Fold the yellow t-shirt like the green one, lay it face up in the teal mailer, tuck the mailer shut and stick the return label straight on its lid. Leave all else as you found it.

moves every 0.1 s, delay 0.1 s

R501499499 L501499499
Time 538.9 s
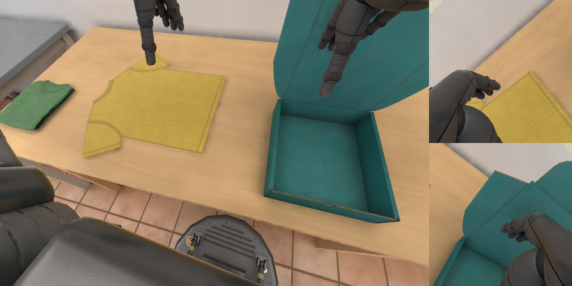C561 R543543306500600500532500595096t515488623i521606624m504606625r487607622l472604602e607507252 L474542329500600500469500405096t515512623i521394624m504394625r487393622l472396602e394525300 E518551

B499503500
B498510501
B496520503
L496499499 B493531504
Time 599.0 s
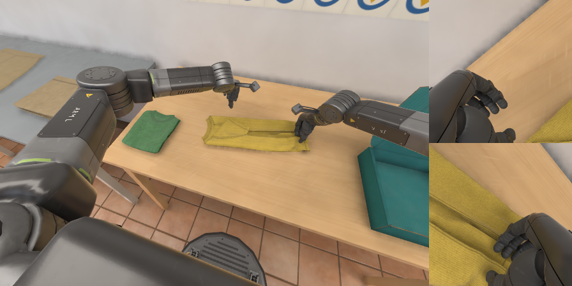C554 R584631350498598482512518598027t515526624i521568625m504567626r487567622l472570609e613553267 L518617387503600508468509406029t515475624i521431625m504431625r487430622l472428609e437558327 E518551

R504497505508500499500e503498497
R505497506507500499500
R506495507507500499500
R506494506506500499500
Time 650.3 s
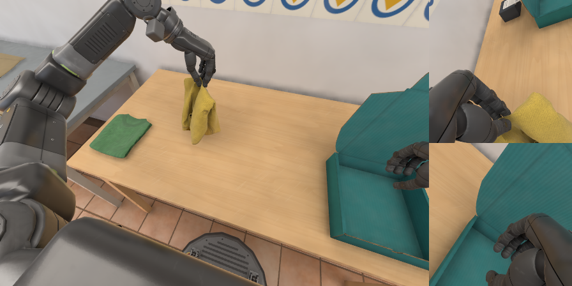C554 R604589287500600499532500595027t515526624i521568625m504567626r487567622l472570609e634546194 L493569353500600500403500475000t514461625i520447626m504448626r487453622l472451609e407555318 E518551

L519493493500488500500
L520493493501488500500
L520493493501487500500
L520493492500487500500
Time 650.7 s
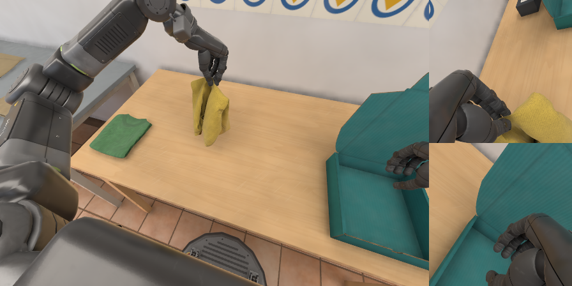C554 R604589287500600499532500595027t515526624i521568625m504567626r487567622l472570609e634546194 L501566350500600500409500458000t514461625i520447626m504448626r487453622l472451609e412553321 E518551

L520492492500487500500
L520492492500487500500
L520493493500487500500
L520493493500487500500
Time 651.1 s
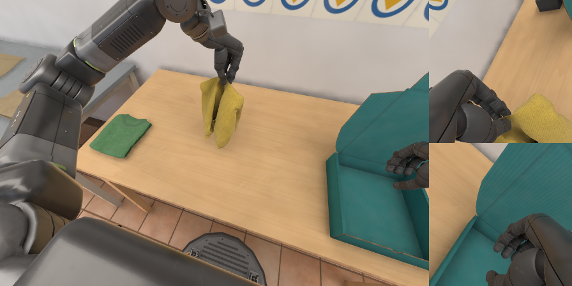C554 R604589287500600499532500595027t515526624i521568625m504567626r487567622l472570609e634546195 L510564347500600500419500441000t514461625i520447626m504448626r487453622l472451609e420549324 E518551

L519492493500487500500
L519493493500487500500e521487506
L519493493500487500500
L518493493500488500500
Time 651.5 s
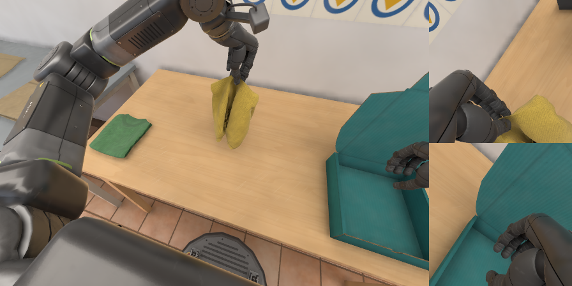C554 R604589287500600499532500595027t515526624i521568625m504567626r487567622l472570609e634546195 L518561345500600500431500427000t514461625i520447626m504448626r487453622l472451609e429545327 E518551

L518493493500488500500
L517493493501488500500
L517494493501489500500
L516494494500490500500
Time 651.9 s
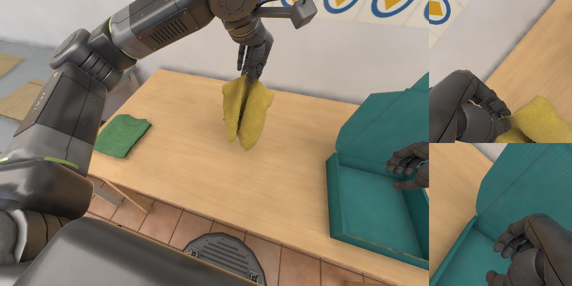C554 R604589287500600499532501595027t515526624i521568625m504567626r487567622l472570609e634546195 L526559342500600501445500417000t514461625i520447626m504448626r487453622l472451609e439540328 E518551

L515494495500490500500
L514494495500490500500
L513494494500491500500
L512495495500491500500
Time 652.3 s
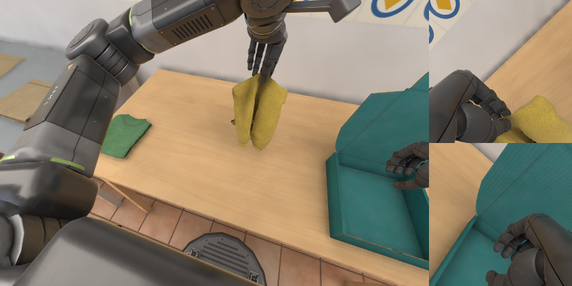C553 R604589287500600499532501595027t515526624i521568625m504567626r487567622l472570609e634546195 L533557340499600500457500410000t514461625i520447626m504448626r487453622l472451609e449537328 E518551

L511495495500492499500
L510495495500493499500e515488497
L507496496500494500500e511487497
L504497498e507492498
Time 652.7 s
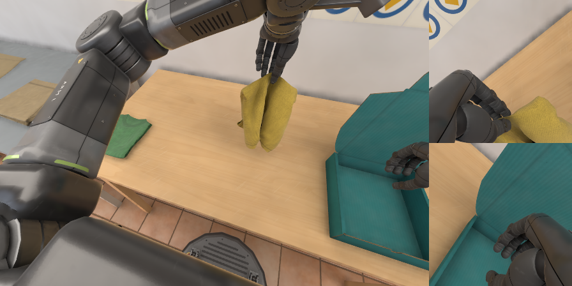C553 R604589287500600500532500595027t515526624i521568625m504567626r487567622l472570609e634546195 L537555338500600500467500406000t514461625i520447626m504448626r487453622l472451609e455533327 E518551

Le504497499
hold
hold
hold
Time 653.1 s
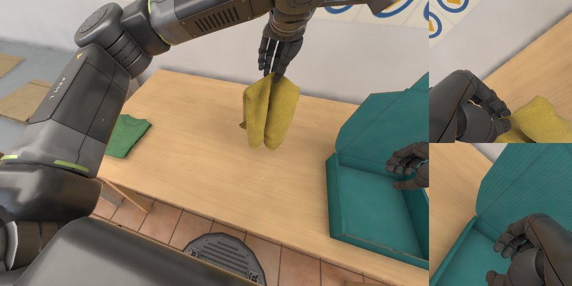C553 R604589287500600499532501595027t515526624i521568625m504567626r487567622l472570609e634546195 L538555338499600500468500405000t514461625i520447626m504448626r487453622l472451609e455532327 E518551

hold
hold
hold
hold
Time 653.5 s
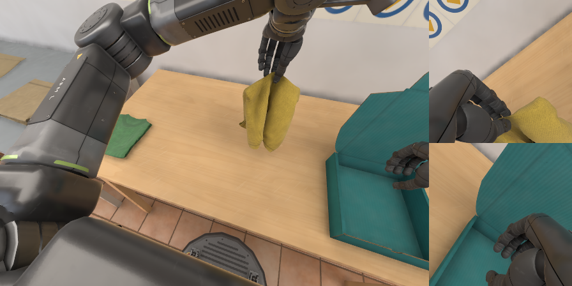C553 R604589287500600499532501595027t515526624i521568625m504567626r487567622l472570609e633546195 L538555338499600500468500405000t514461625i520447626m504448626r487453622l472451609e455532327 E518551

hold
hold
hold
hold
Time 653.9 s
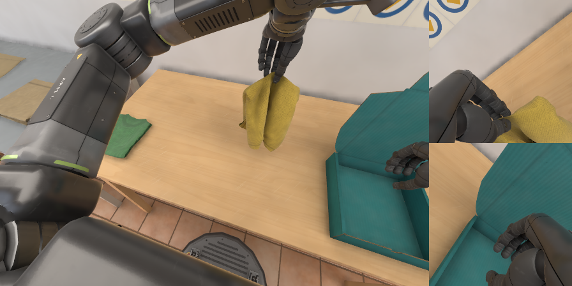C553 R604589287500600499532501595027t515526624i521568625m504567626r487567622l472570609e634546195 L538555338499600500467500405000t514461625i520447626m504448626r487453622l472451609e455532327 E518551

hold
hold
hold
hold
hold
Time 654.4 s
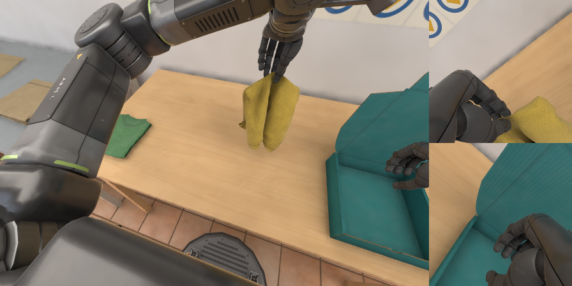C553 R604589287500600499532501595027t515526624i521568625m504567626r487567622l472570609e633546195 L538555338499600500467500405000t514461625i520447626m504448626r487453622l472451609e455532327 E518551

L500501504502500499500
L501504508503500499500
L502506511504500499500
L502507513505500498500
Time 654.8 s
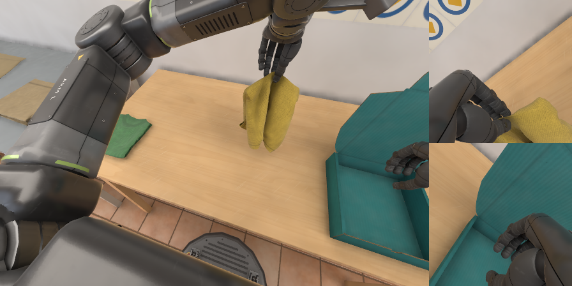C553 R604589287500600499532500595027t515526624i521568625m504567626r487567622l472570609e634546195 L538556340500600503467503406000t514461625i520447626m504448626r487453622l472451609e455533327 E518551

L503507515506500497500
L503508516506499498500
L504509517506499498500
L504510518507500497500
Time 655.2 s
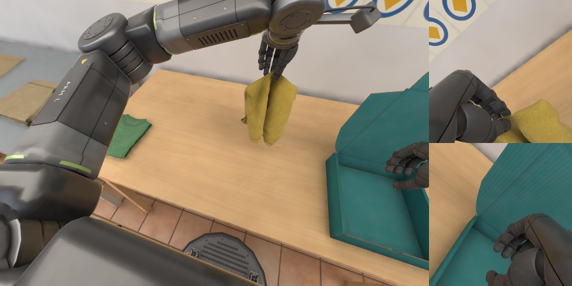C553 R604589287500600499532501595027t515526624i521568625m504567626r487567622l472570609e634546195 L540560347503599511468511406000t514461625i520447626m504448626r487453622l472451609e454535327 E518551

L504510519507500497500
L504510519507500497500
L504510520507500497500
L504510520508500498500
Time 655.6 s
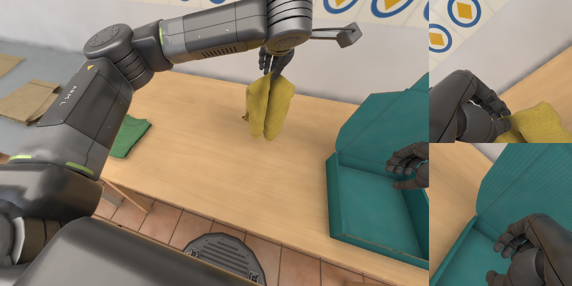C553 R604589287500600499532501595027t515526624i521568625m504567626r487567622l472570609e634546195 L543565357507597521469523408000t514461625i520447626m504448626r487453622l472451609e454540328 E518551

L505510520508500497500e500507501
L505511519507500497500e501507501
L504510519507500497500e500506500
L504509518507500497500e502508500
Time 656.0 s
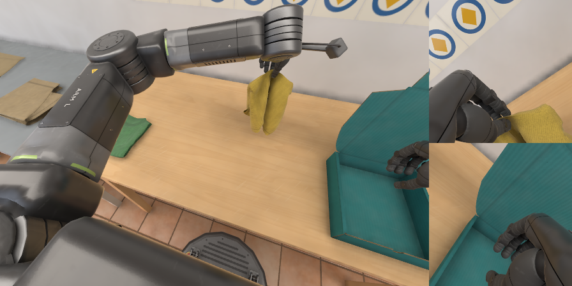C554 R604588287500600499532501595027t515526624i521568625m504567626r487567622l472570609e633546194 L546570365510594531470533411000t514461625i520447626m504448626r487453622l472451609e454543328 E518551

L504509517507500497500
L504511516506500498500
L504507515506500498500
L503507513506500498500
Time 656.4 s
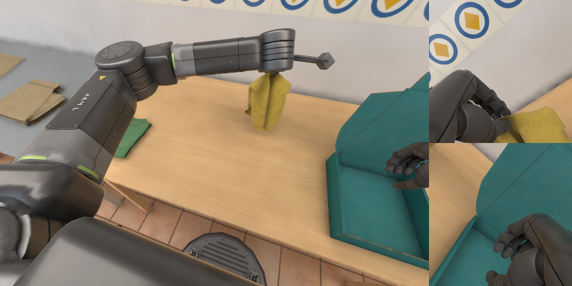C554 R604589287500600499532501595027t515526624i521568625m504567626r487567622l472570609e633546195 L548574373513591540471542414000t514461625i520447626m504448626r487453622l472451609e455547328 E518551

L502506512505500498500
L501504510504500498500
L500502505
L499500501
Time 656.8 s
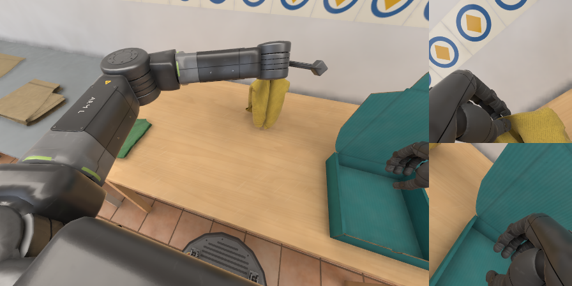C554 R604589287500600499532501595027t515526624i521568625m504567626r487567622l472570609e633546195 L549576377515588544472547416000t514461625i520447626m504448626r487453622l472451609e455549328 E518551

hold
hold
hold
hold
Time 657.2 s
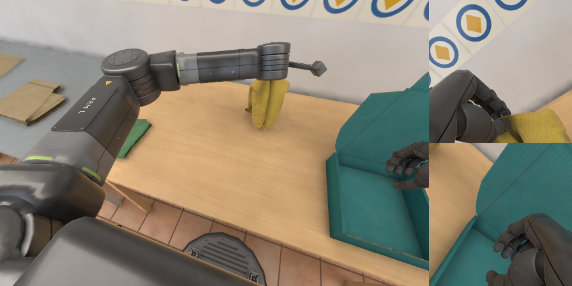C554 R604589287500600499532501595027t515526624i521568625m504567626r487567622l472570609e633546195 L549576377515588544472547416000t514461625i520447626m504448626r487453622l472451609e455550328 E518551

hold
L498498499
hold
hold
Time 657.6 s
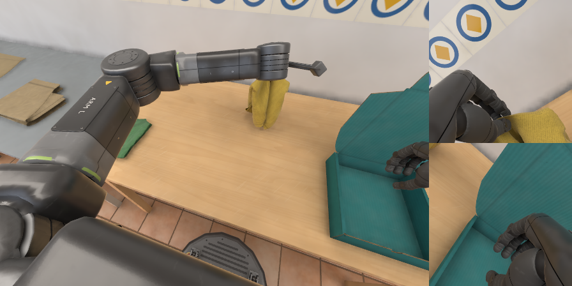C554 R604589287500600499532501595027t515526624i521568625m504567626r487567622l472570609e633546195 L549576377515588544472547416000t514461625i520447626m504448626r487453622l472451609e455550328 E518551

hold
hold
hold
hold
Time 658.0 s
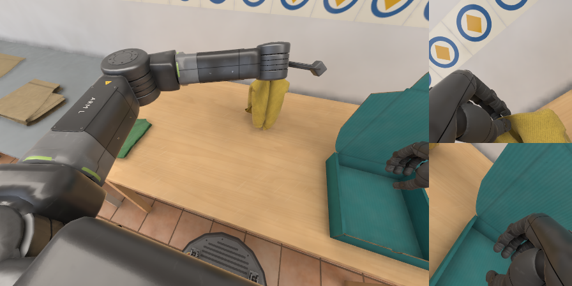C554 R604589287500600499532501595027t515526624i521568625m504567626r487567622l472570609e633546195 L549576377515588544472547416000t514461625i520447626m504448626r487453622l472451609e455550328 E518551

hold
hold
hold
hold
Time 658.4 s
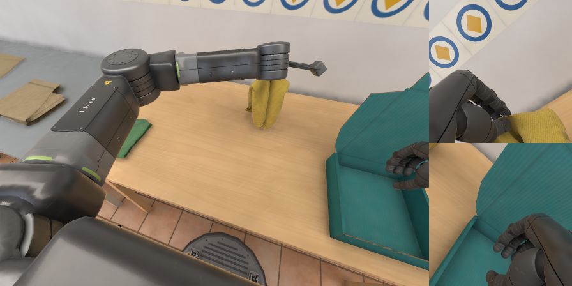C554 R604589287500600499532501595027t515526624i521568625m504567626r487567622l472570609e633546195 L549576377515588544472547416000t514461625i520447626m504448626r487453622l472451609e455550328 E518551

L498500496
L497502493
L495504490
L495505488
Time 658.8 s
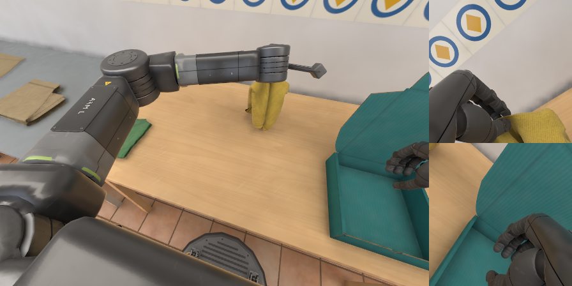C554 R604589287500600499532501595027t515526624i521568625m504567626r487567622l472570609e633546195 L549577375515588544472547416000t514461625i520447626m504448626r487453622l472451609e454551328 E518551

L495506487e497500500
L495506486
L494506485
L494507484500500501500
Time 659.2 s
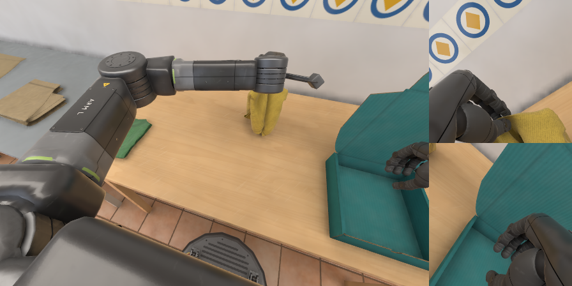C553 R604589287500600499532501595027t515526624i521568625m504567626r487567622l472570609e633546195 L547581370515588545472547416000t514461625i520447626m504448626r487453622l472451609e452552329 E518551

L494507484
L493506484
L493506484
L494506484
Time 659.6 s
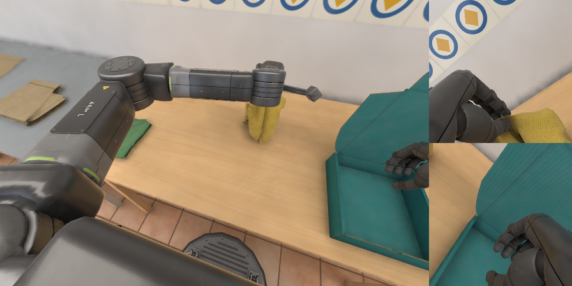C553 R604589287500600499532501595027t515526624i521568625m504567626r487567622l472570609e634546195 L545584363515588545471547417000t514461625i520447626m504448626r487453622l472451609e451554329 E518551

L494506485e499503500
L494506486e499502500
L494504487e498501500
L495504487e499502500
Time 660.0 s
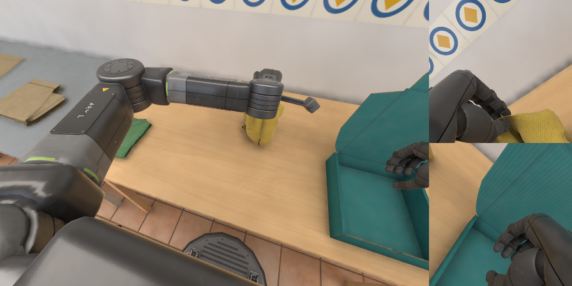C553 R604589287500600499532501595027t515526624i521568625m504567626r487567622l472570609e633546195 L543586357515588545471547417000t514461625i520447626m504448626r487453622l472451609e449555329 E518551

L495504489e499502500
L496503491
L497501495
hold
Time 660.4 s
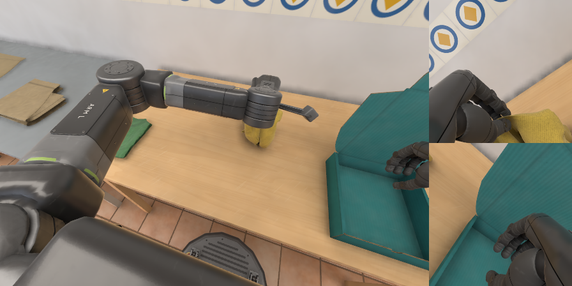C553 R604589287500600499532500595027t515526624i521568625m504567626r487567622l472570609e634546195 L542588354515588545471547417000t514461625i520447626m504448626r487453622l472451609e449556329 E518551

hold
hold
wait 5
B497500500
B487500500
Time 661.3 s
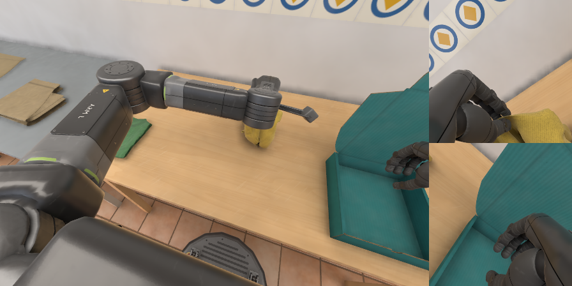C554 R604589287500600499532501595027t515526624i521568625m504567626r487567622l472570609e633546194 L541588354515588544471547416000t514461625i520447626m504448626r487453622l472451609e449556328 E518551

B471500500
B457500500
B448500500
B445500500
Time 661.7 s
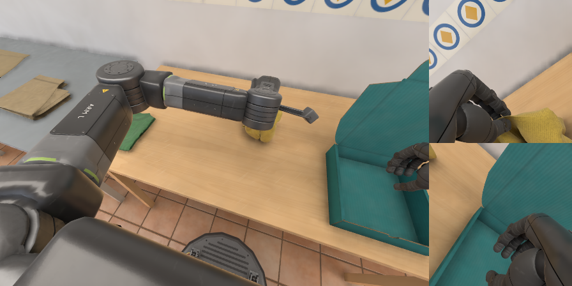C554 R603589286500600499532500595027t515526624i521568625m504567626r487567622l472570609e633546193 L541588352515588545471547417000t514461625i520447626m504449626r487453622l472451609e449555328 E518551

B450500500
B461500500
B476500500
B491500500
